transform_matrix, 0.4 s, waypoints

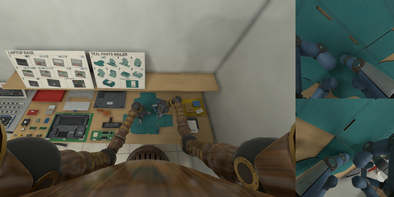R 568 -74 40, 0 64 -77, 1 77 64, 13, tips 0 1 178, 34 0 132, 0 34 132, -34 0 132. L 528 58 20, 14 -11 -98, 3 99 -11, 13, tips 0 -2 178, 34 0 132, 0 -34 132, -34 0 132. Base. Head 0 60. Camera 98 -1 1109, 50 0 -87, 0 -100 0
right matrix: -1.000 0.006 0.004 0.568 0.007 0.766 0.643 -0.074 0.001 0.643 -0.766 0.040; gripper: 0.013; thumb: 0.000 0.001 0.178; index: 0.034 0.000 0.132; middle: 0.000 0.034 0.132; ring: -0.034 0.000 0.132
left matrix: -0.990 0.029 0.140 0.528 0.013 0.994 -0.111 0.058 -0.142 -0.108 -0.984 0.020; gripper: 0.013; thumb: 0.000 -0.002 0.178; index: 0.034 0.000 0.132; middle: 0.000 -0.034 0.132; ring: -0.034 0.000 0.132
base: 0.000 0.000 0.000
head: 0.001 1.050

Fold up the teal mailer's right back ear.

right matrix: -1.000 0.006 0.007 0.568 0.009 0.765 0.644 -0.062 -0.002 0.644 -0.765 0.021; gripper: 0.014; index: 0.034 0.000 0.133; ring: -0.034 0.000 0.133
left matrix: -0.990 0.027 0.139 0.526 0.013 0.994 -0.105 0.060 -0.141 -0.103 -0.985 0.010; gripper: 0.037; thumb: 0.000 0.022 0.188; middle: 0.000 -0.035 0.132; ring: -0.035 0.000 0.133
head: -0.001 1.049
